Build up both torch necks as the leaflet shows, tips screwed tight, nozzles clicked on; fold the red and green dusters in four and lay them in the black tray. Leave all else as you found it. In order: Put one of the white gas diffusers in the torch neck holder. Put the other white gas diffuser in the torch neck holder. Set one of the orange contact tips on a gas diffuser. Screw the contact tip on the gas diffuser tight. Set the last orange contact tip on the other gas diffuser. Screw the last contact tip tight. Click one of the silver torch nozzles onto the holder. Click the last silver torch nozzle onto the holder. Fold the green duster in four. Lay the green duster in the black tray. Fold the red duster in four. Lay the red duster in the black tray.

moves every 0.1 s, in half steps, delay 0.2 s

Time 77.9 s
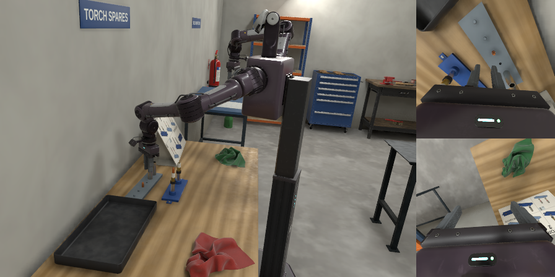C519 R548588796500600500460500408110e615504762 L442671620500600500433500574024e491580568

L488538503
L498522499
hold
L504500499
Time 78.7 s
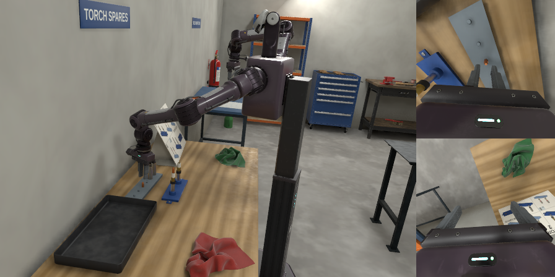C519 R548588796500600500460500408110e615504762 L437681622500600500422500563024e488585576

L502526500
L502538500
L500544500
L501538498
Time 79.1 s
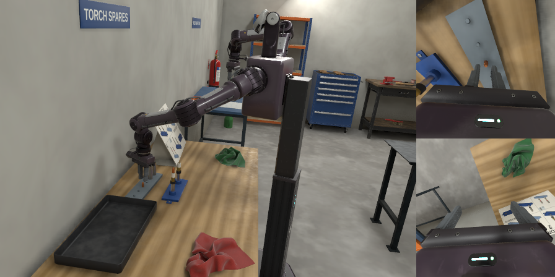C519 R548588796500600500460500408110e615504762 L436685622500600500423500563024e488587577

L502526500
L502512500
hold
hold
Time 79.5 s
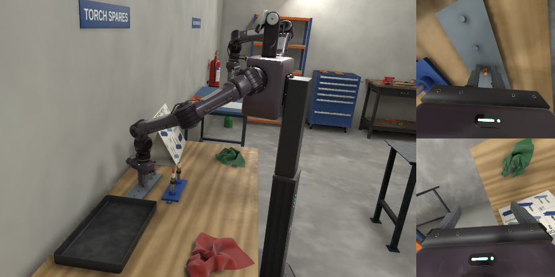C519 R548588796500600500460500408110e615504762 L436693622500600500422500563024e488590580

L501498498500498500484
hold
L502498500
hold
hold
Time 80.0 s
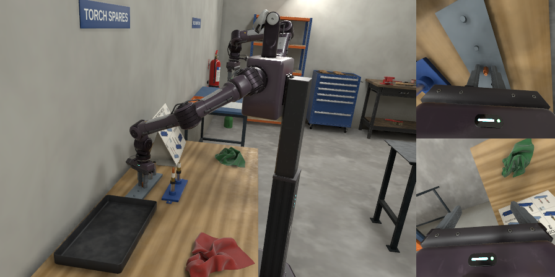C519 R548588796500600500460500408110e615504762 L436693622500600500422500562024e488590580

hold
hold
L502498500500500502496
hold
hold
